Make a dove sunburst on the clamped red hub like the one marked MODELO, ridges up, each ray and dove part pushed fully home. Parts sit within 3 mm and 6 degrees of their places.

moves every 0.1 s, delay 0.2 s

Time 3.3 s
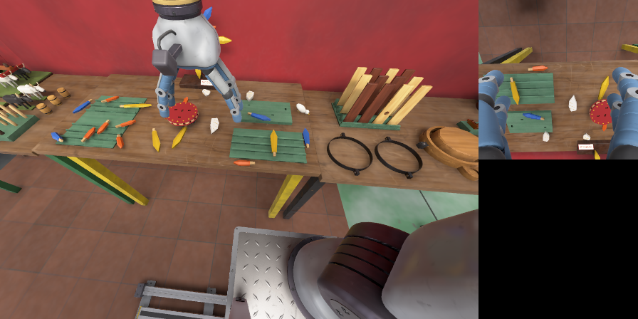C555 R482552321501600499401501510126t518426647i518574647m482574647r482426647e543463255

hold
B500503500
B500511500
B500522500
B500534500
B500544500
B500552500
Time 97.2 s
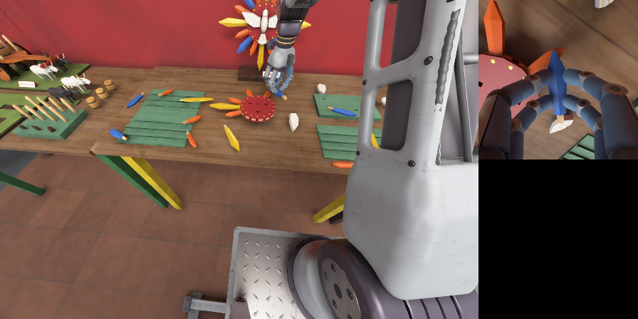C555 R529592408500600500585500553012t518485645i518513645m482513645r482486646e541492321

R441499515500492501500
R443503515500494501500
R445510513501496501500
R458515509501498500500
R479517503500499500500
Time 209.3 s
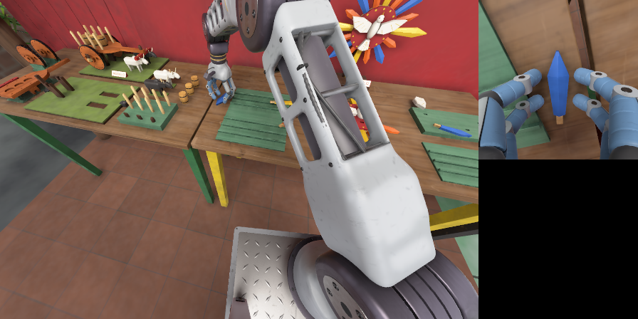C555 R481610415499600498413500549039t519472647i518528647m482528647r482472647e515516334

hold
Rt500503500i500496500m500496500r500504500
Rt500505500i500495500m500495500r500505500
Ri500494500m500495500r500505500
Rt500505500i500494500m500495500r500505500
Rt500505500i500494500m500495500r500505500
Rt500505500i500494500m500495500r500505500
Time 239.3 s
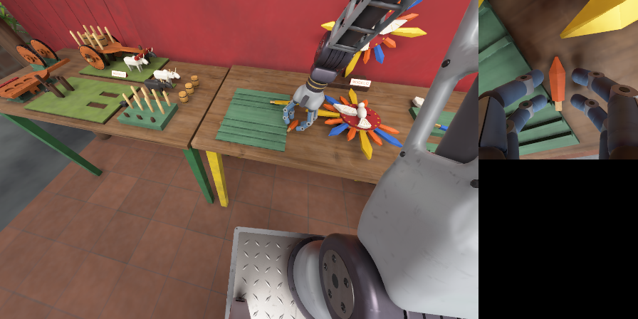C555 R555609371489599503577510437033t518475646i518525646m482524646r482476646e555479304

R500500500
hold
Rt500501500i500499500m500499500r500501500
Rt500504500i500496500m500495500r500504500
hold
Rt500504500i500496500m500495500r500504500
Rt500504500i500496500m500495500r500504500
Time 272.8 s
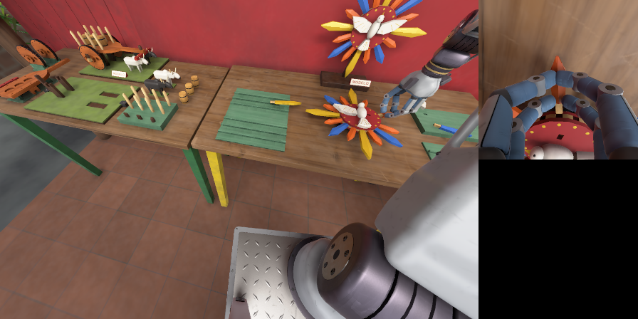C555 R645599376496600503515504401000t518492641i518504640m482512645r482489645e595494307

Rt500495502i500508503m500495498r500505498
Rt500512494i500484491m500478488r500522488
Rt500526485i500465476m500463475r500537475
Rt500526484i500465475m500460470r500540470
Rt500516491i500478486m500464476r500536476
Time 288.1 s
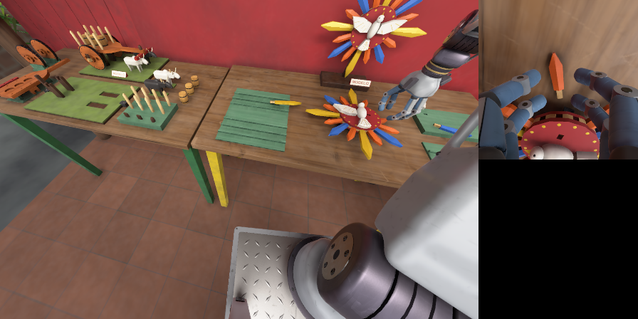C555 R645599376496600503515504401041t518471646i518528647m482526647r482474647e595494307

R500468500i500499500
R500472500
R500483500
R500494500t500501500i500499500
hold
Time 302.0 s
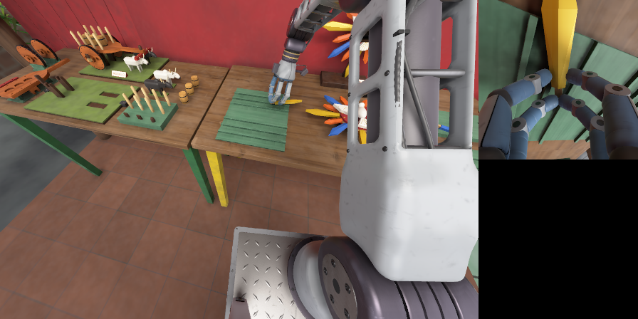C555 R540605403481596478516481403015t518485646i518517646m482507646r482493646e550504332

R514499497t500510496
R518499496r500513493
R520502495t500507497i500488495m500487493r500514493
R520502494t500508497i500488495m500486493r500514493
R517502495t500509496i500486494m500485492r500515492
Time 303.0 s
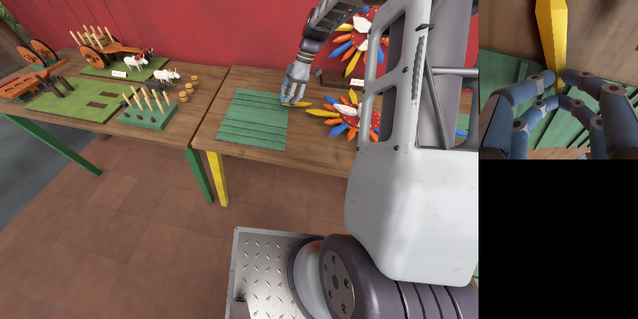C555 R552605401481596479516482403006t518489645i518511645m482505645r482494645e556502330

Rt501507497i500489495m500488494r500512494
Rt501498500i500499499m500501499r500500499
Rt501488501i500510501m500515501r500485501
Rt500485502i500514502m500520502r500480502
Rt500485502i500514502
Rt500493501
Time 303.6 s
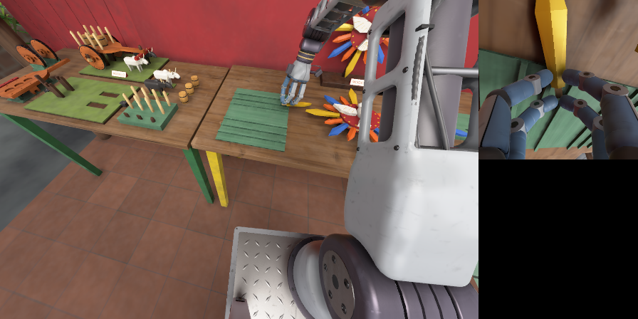C555 R552605401481596478516481403022t519480646i518518645m482516645r482484646e557502330

Rt500499500
Ri500501500
hold
hold
R504485502501501499500t500496500i500504500m500504500r500496500
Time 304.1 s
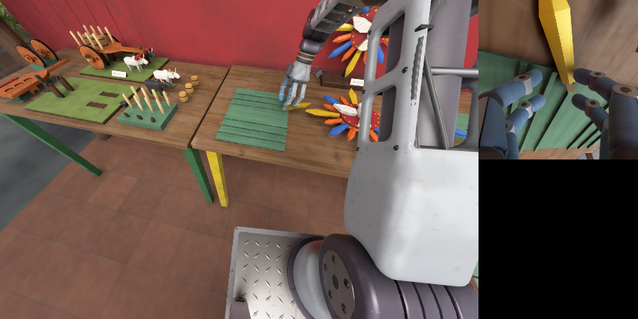C555 R552605400481596478516481403036t518474646i518526646m482525647r482474647e557502330

R510470503504502499500m500505500r500495500
R527465503510504497500t500496500i500504500
R542472502514505495500
R543486501512505495500
R533500500508503497500
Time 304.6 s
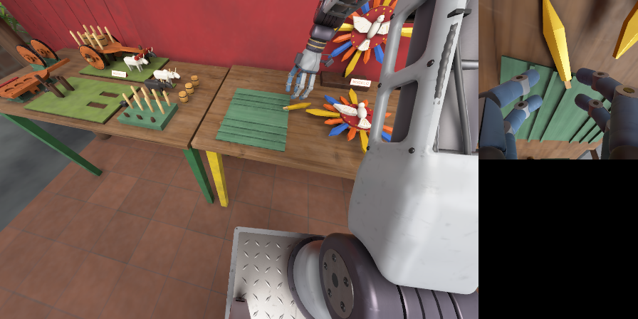C555 R566592402486599494509496401044t518470646i518530646m482530647r482470647e560493322

R518505500
R506501500501501499500
hold
hold
R495511501497491497500t500501500i500499500m500499500r500502500
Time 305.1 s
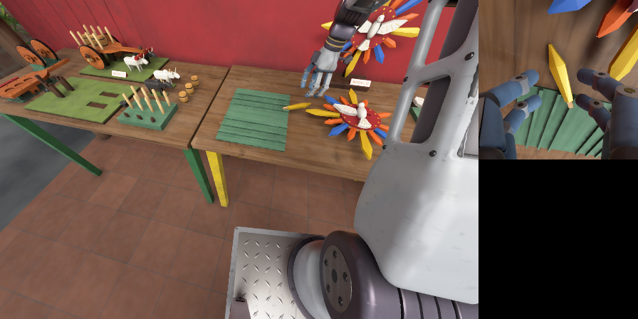C555 R572593402487599499507500400045t518469646i518530646m482530647r482469647e563491319

R491522501494482495500t500503499i500496499m500496499r500505499
R489532501492480495500t500507499i500490498m500489498r500511498
R492532499493483496500t500501500i500499500m500498500r500502500
R495526498496490497500i500502501m500503501r500497501
R498514498499496499500t500497501
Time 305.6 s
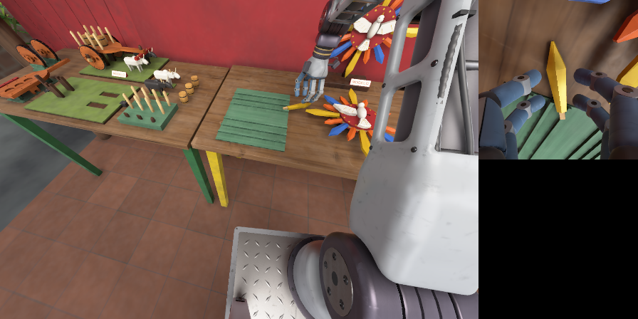C555 R569605402496599487532489406034t518474646i518524645m482524645r482477646e560499327

R500506499
Rm500501500
Ri500501500
hold
Rt500502500i500498500m500498500r500502500
Rt500505500i500495500m500495500r500505500
Rt500505500r500506500
Rt500505500i500495500m500495500r500505500
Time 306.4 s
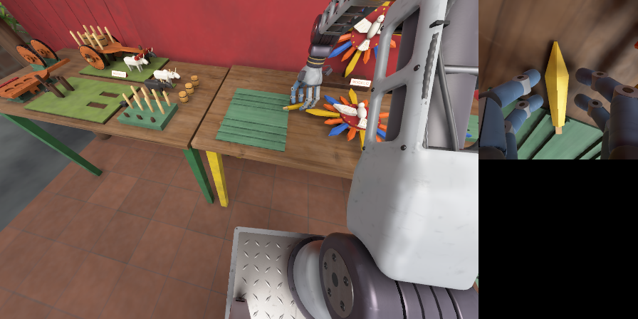C555 R569609402497599486535488407039t518472647i518528646m482528647r482472647e560500329

Rt500505500i500495500m500495500r500506500
Rt500505500i500495500m500495500r500506500
Rt500505500i500495500m500495500r500506500
Rt500501500i500499500m500495500r500506500
Rt500499500m500495500r500501500
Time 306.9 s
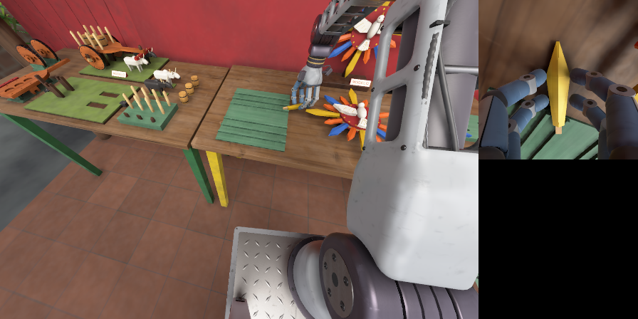C555 R569609402497599486535488407025t518480647i518521647m482520647r482481647e560500329

Rt500507498i500490497m500491497r500510497
R500500500m500492497r500510496
R500496500t500507498m500492497
R500490500
R500476500t500503499i500494498m500495498r500507497
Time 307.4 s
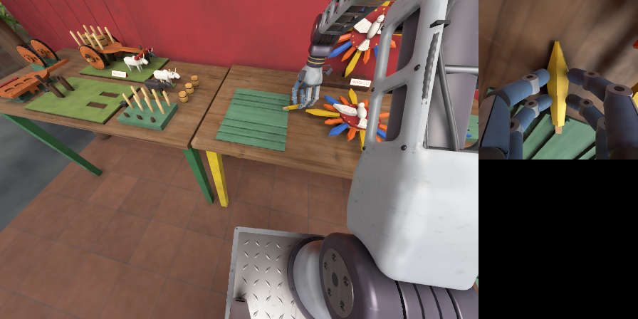C555 R569608402497599486535488407014t518486645i518516646m482515645r482485646e560500328

R501462500500501499500i500493497m500493497r500509496
R508453497500504499500t500505498i500492497m500492497r500510496
R517454492501506499500i500490496m500491496r500511495
R532467485502508499500t500507497i500489496m500489496r500513495
R545483478502509499500i500488495m500488495r500514494
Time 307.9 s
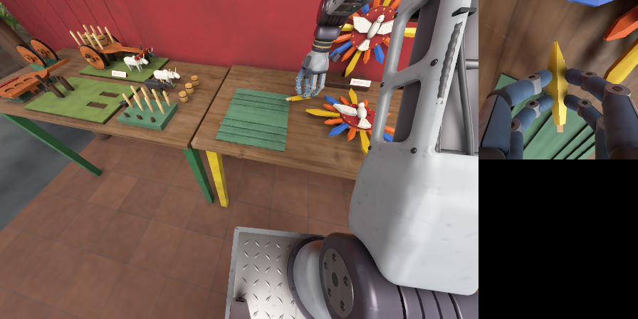C555 R572588400498599487530488405014t518486646i518516645m482514645r482485646e560492321

R553494475502510499500t500508496i500486494m500487494r500515493
R554498475502510498500t500509496i500485494m500485494r500517493
R554501476502510498500t500510496i500484493m500484493r500518492
R553500475502510498500t500511495i500482492m500483492r500519491
R553500475502510498500t500512495i500481492m500482492r500520491
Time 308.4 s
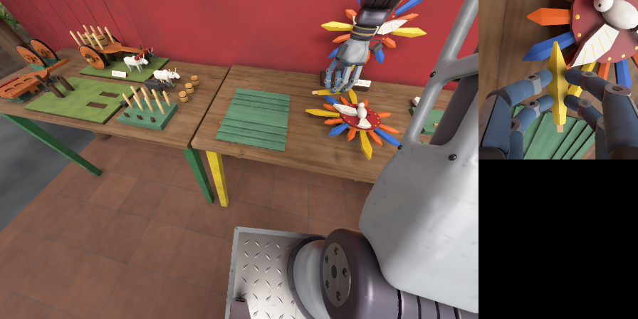C555 R596584389498600491514491401014t518486645i518516645m482514645r482486646e571486310

R554500475502510499500t500513494i500480491m500481491r500522490
R554500475502510499500t500514494i500479490m500479490r500523489
R554500475502510498500t500514493i500478489m500478489r500524488
R553500475502510498500t500515493i500476489m500477489r500525488
R553500475502510499500t500516493i500475488m500476488r500526487
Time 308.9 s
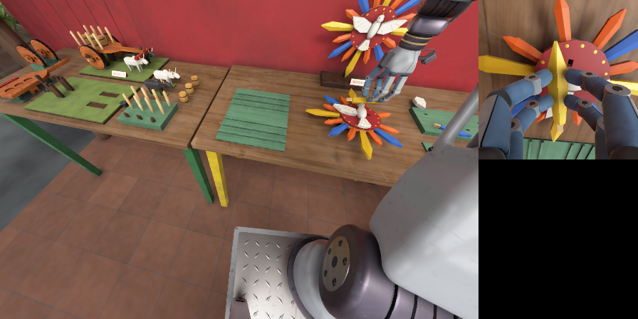C555 R624584376499600496495496400014t518486645i518516645m482514645r482486646e582484303

R553502475502509499500t500517492i500474487m500475487r500527486
R551507476502509499500t500518491i500473486m500473486r500529485
R539522482501507499500t500519491i500472485m500472485r500530484
R525536488501504499500t500519490i500471484m500471484r500531483
R510534494t500520490i500470484m500470483r500532482
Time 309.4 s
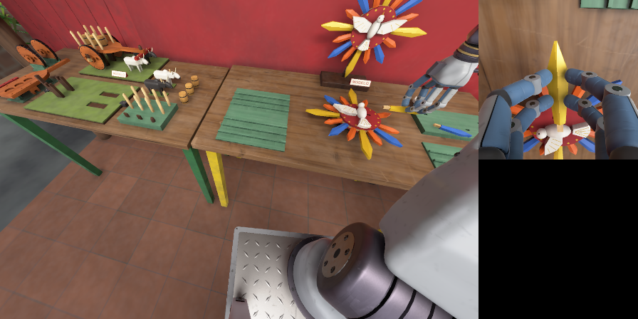C555 R652586363500600500478500402014t518486645i518516645m482514645r482486646e595487298

R502522498500501500500t500521489i500469483m500469482r500533481
R498512501m500470483r500532481
R498507501
hold
R500500500r500532482
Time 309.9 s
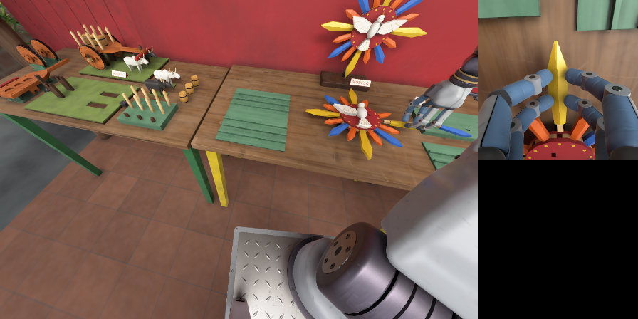C555 R656599360500600500475500403014t518486645i518516645m482514645r482486646e599491301

hold
hold
R495499502
R491499504500501499500
R491499504
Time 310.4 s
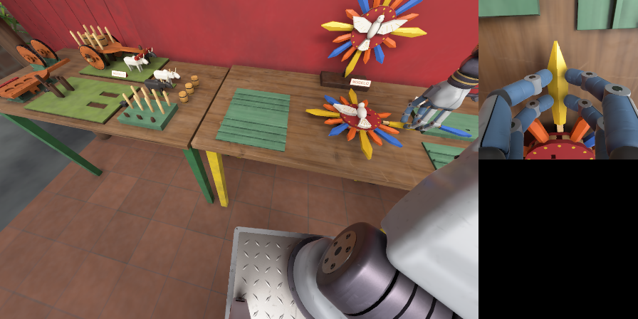C555 R654599361500600500475500403014t518486645i518516645m482514645r482486646e599491301

R494500502
R495500501
R495500501
R495500501
R494500501
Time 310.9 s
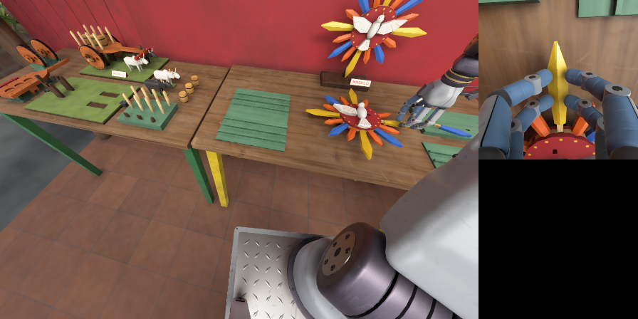C555 R652599362501600500474500403014t518486645i518516645m482514645r482486646e596490301

R493500502t500523487i500465480m500466479r500536478
R493500502t500526485i500462476m500462476r500539474
R492500502t500529483i500458472m500459472r500543470
R491501502
R490501502t500529482m500459471
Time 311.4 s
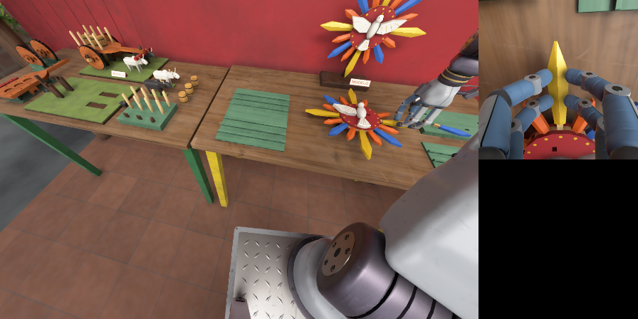C555 R650599362502600500475500403014t519486645i518516645m482514646r482486646e595489301

R489501503
R489501503
R490501503
R492501502
hold
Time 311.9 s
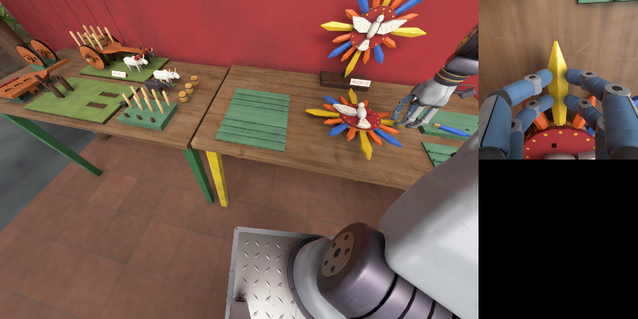C555 R647599363502600500474500403014t519486645i518516646m482514646r482486646e594488301

hold
R497500501t500528483i500459472m500460472r500542470
R500500500t500519489i500469482m500470482r500531481
R500500500t500500498i500493496m500494496r500507495
Rt500486502i500511501m500513501r500487501
R499499500t500484502i500515501m500516501r500484501
Rt500486502i500517502m500518502r500483502
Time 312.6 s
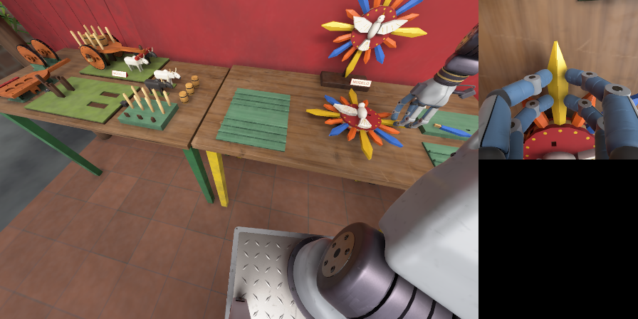C555 R648599363501600500474500403014t519485644i518515645m482514645r482485645e594488301

R500496500t500495500i500508501m500508501r500492500
R501492500r500498500
R507483499500501500500i500499500
R517478498500502500500m500499500
R533480497500505500500
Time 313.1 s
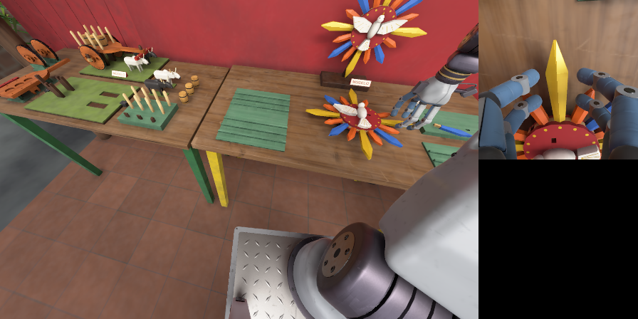C555 R648596363501600500474500403044t519470646i518530647m482530647r482470646e594487300

R548486496500507500500
R556493496500509501500
R558496496500510500500
R558499495500510500500
R558498495501510500500
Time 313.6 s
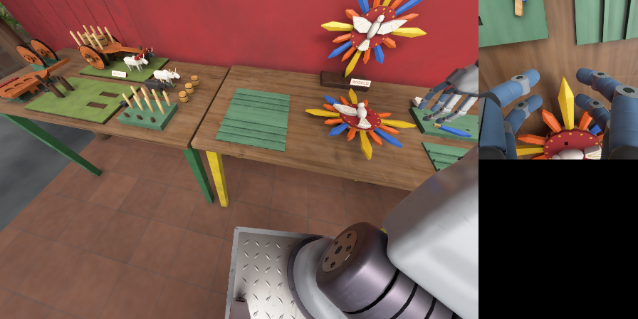C555 R673588361500600500461500408043t519470646i518530646m482530647r482470647e606496300

R558500495501510500500
R556501496500509499500
R544506497500505499500
R530510498500502500500
R516507499
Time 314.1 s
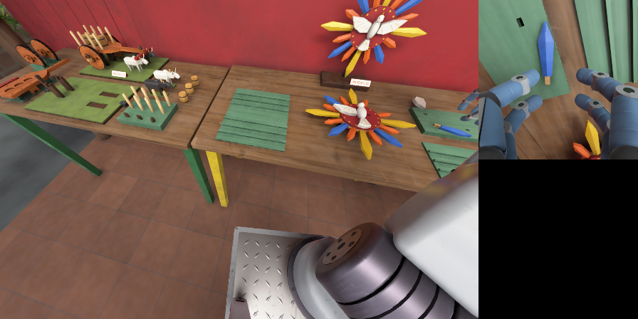C555 R700588358500600500448500415043t519470646i518530646m482530647r482470647e625519303

hold
R500498500500500499500
R500500500
R500502501t500501500i500499500m500498500r500502500
R498513503t500503499i500496499m500496499r500504499
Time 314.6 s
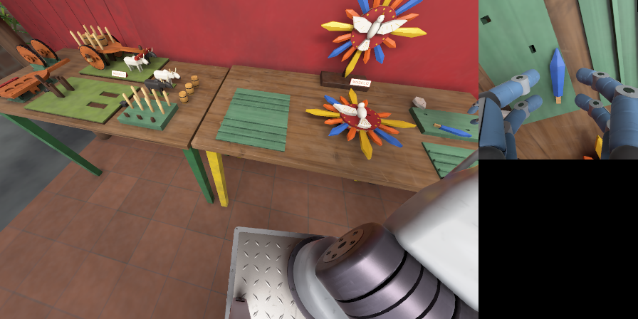C555 R706590358500600500447500415043t519470646i518530646m482530647r482470647e628525304

R496524504499500500500t500507498i500489497m500489497r500511497
R496531503t500500501i500499500m500499500r500501500
R498531502499501499500t500499501m500503501r500497501
R499522501i500505502r500495502
R500513501t500499500
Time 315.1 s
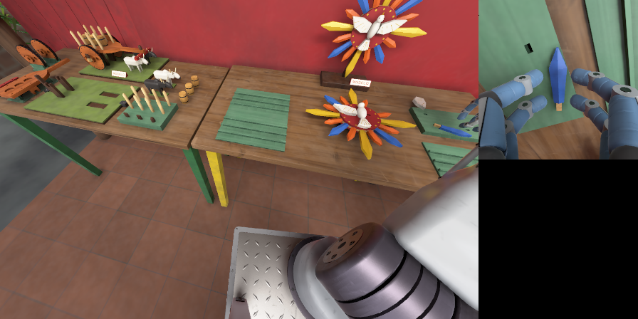C555 R704601359500600499447499415034t519474646i518524645m482524646r482476645e628527305

hold
R500502499
R500500499
hold
Rt500501500i500498500m500498500r500502500
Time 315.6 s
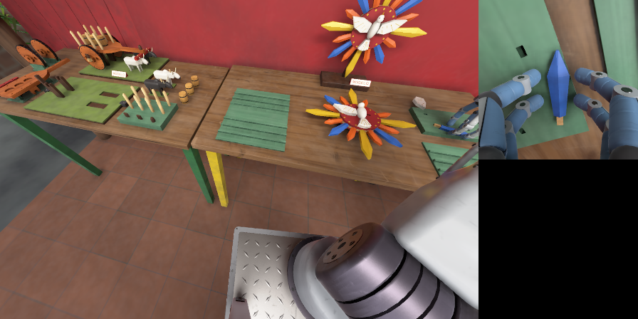C555 R704606359501600498446499416040t519472646i518528647m482528647r482472647e628528305

Rt500505500i500495500m500495500r500505500
Ri500495500r500505500
Rt500505500i500495500m500495500r500505500
Rt500505500i500495500m500495500r500506500
Rt500505500i500495500m500495500r500505500
Rt500505500i500495500m500495500r500506500
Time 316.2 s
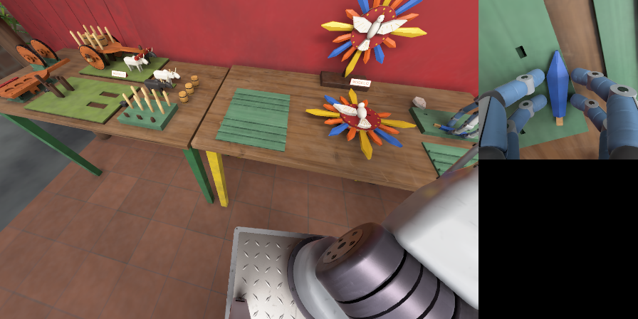C555 R704606359501600498446499416028t519478646i518522647m482522647r482478647e628528305

Rt500502500i500494500m500495500r500506500
Rt500499500i500500499m500495500r500506500
Rt500506498i500490497m500492497r500509497
R500500500t500508498i500490496m500492497r500509496
R500496500t500507498
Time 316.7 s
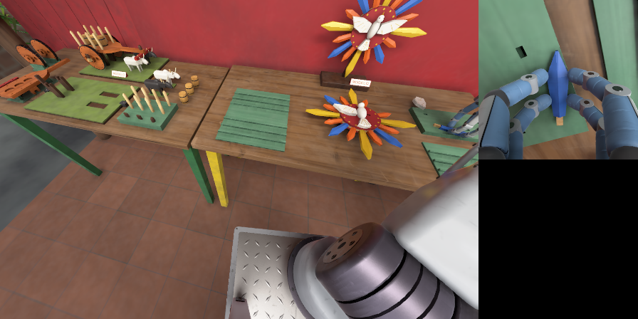C555 R704606359501600498446499416023t519480647i518519647m482517647r482483648e628528305

R499491501m500494498
R495478503500498500500t500503499i500493498m500494498r500507498
R487468507500494500500t500504498i500492497m500493497r500508496
R472471516500484500500t500505498i500491497m500491497r500510496
R458483525500475501500t500506497i500489496m500490496r500511495
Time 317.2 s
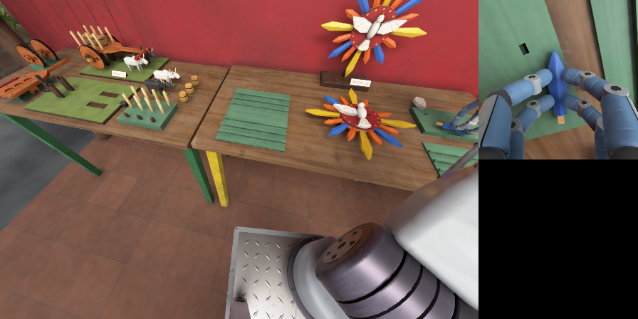C555 R703599360501600498448499415012t519486646i518514645m482514645r482487646e626523305

R450491529500470501500t500507497i500488495m500489495r500512495
R449496529500469501500t500508497i500487495m500487495r500514495
R449498530500468500500i500486494m500486494r500515494
R449499530500468500500t500510496i500484493m500485493r500516493
R449498529501468501500i500483492m500484492r500518491
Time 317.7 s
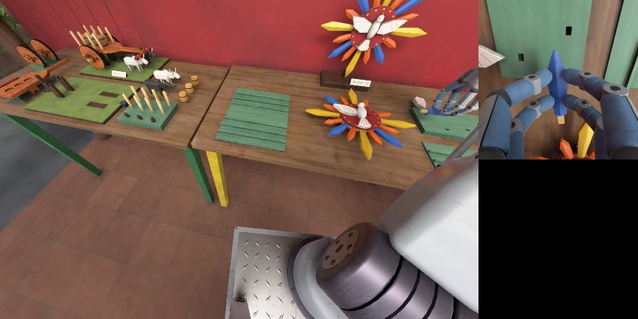C555 R677592375501600499500499400012t519486645i518514646m482513646r482487646e611510310

R449500529501469501500t500511495i500482492m500482492r500519491
R450507526500474500500t500512494i500481491m500481491r500520490
R454514523500481500500t500513494i500479490m500480490r500521489
R471517513500490501500t500514493i500478489m500479489r500522488
R487515504t500515493i500477489m500478489r500524488
